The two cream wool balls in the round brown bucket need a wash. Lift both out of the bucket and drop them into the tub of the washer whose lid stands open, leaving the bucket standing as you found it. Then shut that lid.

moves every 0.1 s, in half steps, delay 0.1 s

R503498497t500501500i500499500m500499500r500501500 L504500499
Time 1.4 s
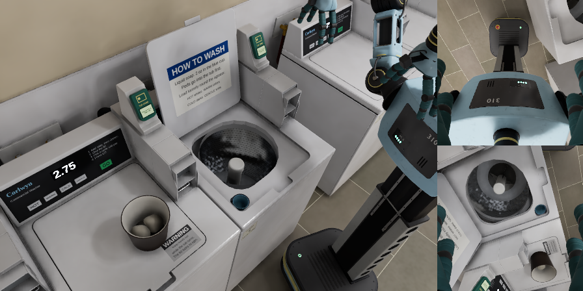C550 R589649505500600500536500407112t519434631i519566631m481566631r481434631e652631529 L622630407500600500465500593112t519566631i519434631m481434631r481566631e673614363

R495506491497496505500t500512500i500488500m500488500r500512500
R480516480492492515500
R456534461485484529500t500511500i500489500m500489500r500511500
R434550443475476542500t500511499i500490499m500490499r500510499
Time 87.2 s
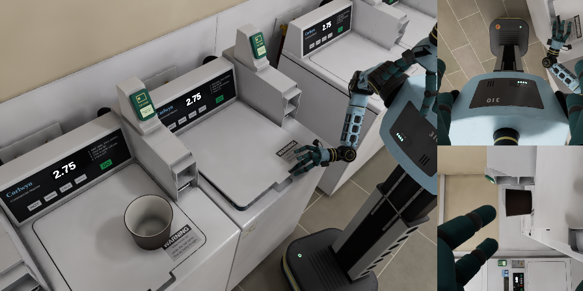C550 R602780473401498483499600499102t518480631i519598609m481592615r481480631e666721529 L623628408500600500464500593112t519566631i519434631m481434631r481566631e672611364

R520498478i500495505
R519500479i500493506
R516500484502498499500i500496504
Ri500499501
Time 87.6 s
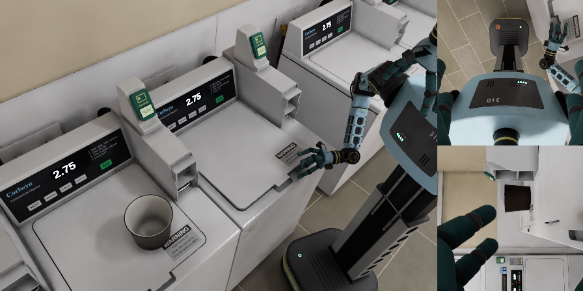C550 R605780470402499482499600500096t518480631i519593615m481592615r481480631e667722528 L623628408500600500464500593112t519566631i519434631m481434631r481566631e672611364

Ri500501499
hold
hold
R497494497502502493500
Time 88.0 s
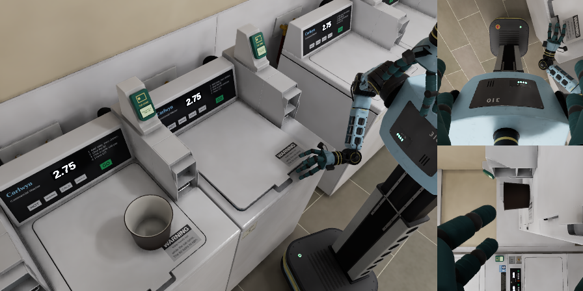C550 R606780469402500482500600500095t518480631i519592615m481592615r481480631e668722528 L623628408500600500464500593112t519566631i519434631m481434631r481566631e672611364

R492486494503502485500
R482476491504504473500
R475468489504504465500
R469466492506504458500
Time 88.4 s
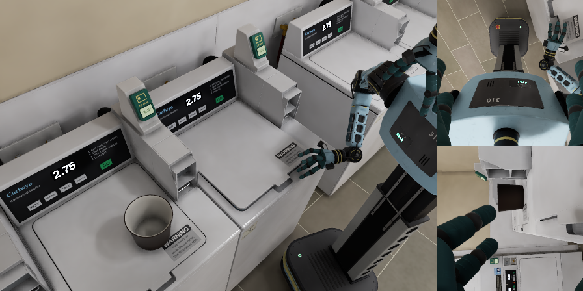C550 R604778468402508483508600501096t518480631i519592615m481592615r481480631e668720530 L623628408500600500464500593112t519566631i519434631m481434631r481566631e672611364

R464468494507502455500
R452482509508502454500
R440498525508502454500
R430512538507502452500
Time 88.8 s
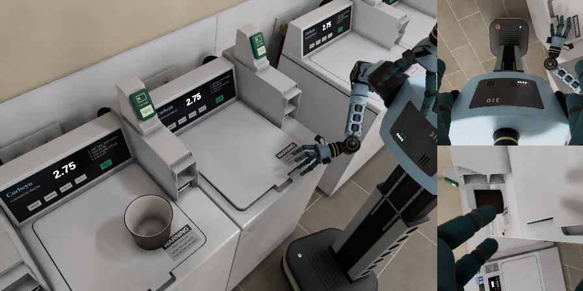C550 R598775469406532486532595505096t518480631i519592615m481592615r481480631e665713536 L623628408500600500464500593112t519566631i519434631m481434631r481566631e672611364

R425520545505502454500
R425522548505504454500
R427524546507504455500
R439524539505504462500
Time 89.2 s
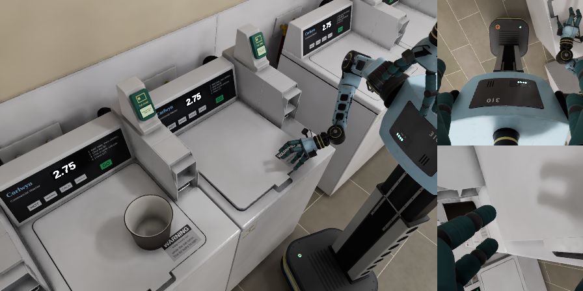C550 R587779476417554488554584507096t518480631i519592615m481592615r481480631e655707541 L622628408500600500464500593112t519566631i519434631m481434631r481566631e672611364

R454526529504502471500
R473528518503502482500
R489530509
R498532504
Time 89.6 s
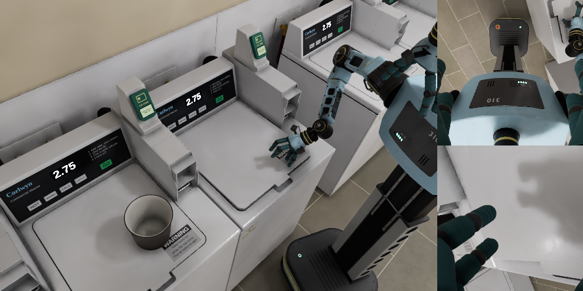C550 R580783480426566490566575508096t518480631i519592615m481592615r481480631e646702543 L622628407500600500464500593112t519566631i519434631m481434631r481566631e672611363

R503532500
R503532500
R503534500
R500528500m500501500
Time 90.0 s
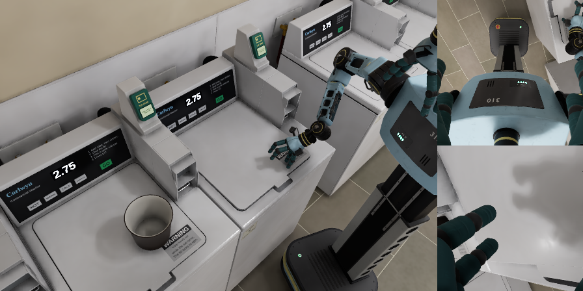C550 R580787481427568490568573508096t518480631i519592615m481590616r481480631e646705542 L623627407500600500464500593112t519566631i519434631m481434631r481566631e672611363

R500516500
R496490495i500501500m500502498
R492462494i500500501m500504496
R484428487m500504496
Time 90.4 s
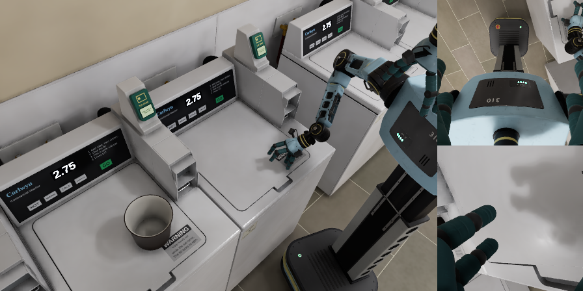C550 R579789480428568491568573509096t518480631i519592615m481591616r481480631e647706541 L623628407500600500464500593112t519566631i519434631m481434631r481566631e672611364

R483404483
R481390477i500501499m500501499
R482388476i500502498
R483402477
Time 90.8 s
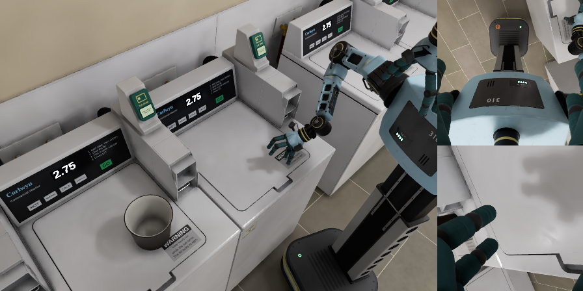C550 R576775478427567491567574508096t518480631i519592615m481594613r481480631e641699543 L623628408500600500464500593112t519566631i519434631m481434631r481566631e672611363

R489422481
R494450487
hold
hold
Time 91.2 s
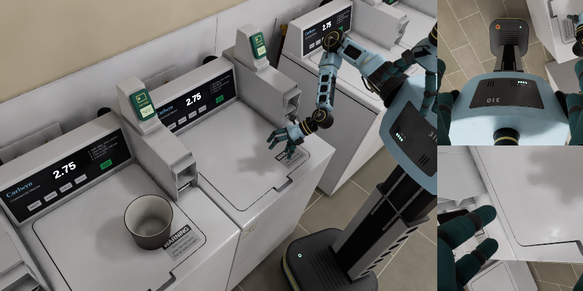C550 R574763476427567491567574508097t518480631i519594614m481594613r481480631e628685543 L622628407500600500464500593112t519566631i519434631m481434631r481566631e672611363

R503494497
hold
hold
hold
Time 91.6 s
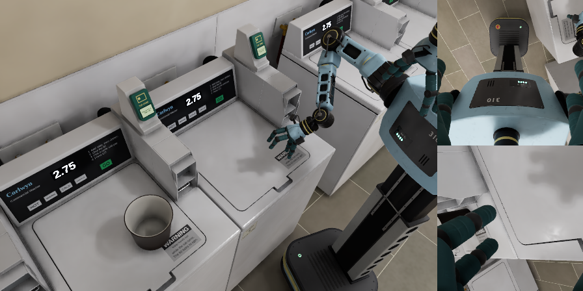C550 R574763476426567491567574508097t518480631i519594614m481594613r481480631e628684543 L623627408500600500464500593112t519566631i519434631m481434631r481566631e673611363

hold
hold
hold
hold
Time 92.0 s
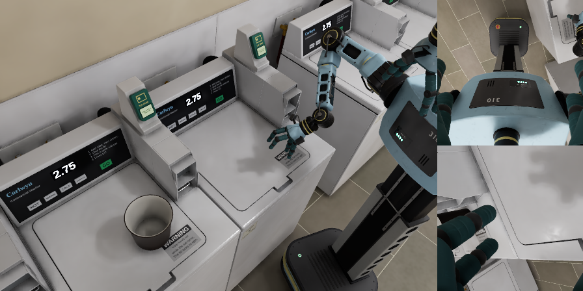C550 R574763476426567491567574508097t518480631i519594614m481594613r481480631e628684543 L622628407500600500464500593112t519566631i519434631m481434631r481566631e672611363

hold
hold
hold
hold
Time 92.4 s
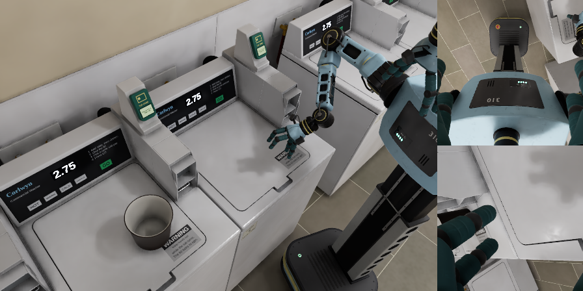C550 R574763476426567491566574508097t518480631i519594614m481594613r481480631e628684543 L622628408500600500464500593112t519566631i519434631m481434631r481566631e672611363

done
